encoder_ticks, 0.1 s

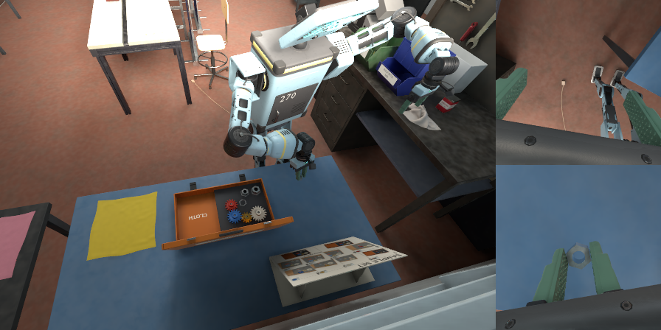R joints 92 39 -102 118 -119 76 -98, 415 -145 119, 26 1 -96, 5 -100 1, 26. L joints -20 131 28 94 125 -81 21, 440 406 378, 0 0 -100, 0 -100 0, 110. Torso joints 510. Base. Camera 790 -706 1041, -49 32 -81, 48 88 5
3097,2489,883,3393,696,2910,934,26,1823,3538,2365,3118,3467,1132,2290,110,510,0,0,2048

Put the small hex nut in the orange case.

3100,2592,880,3441,690,2904,929,13,1823,3538,2365,3118,3467,1132,2290,110,510,0,0,2048
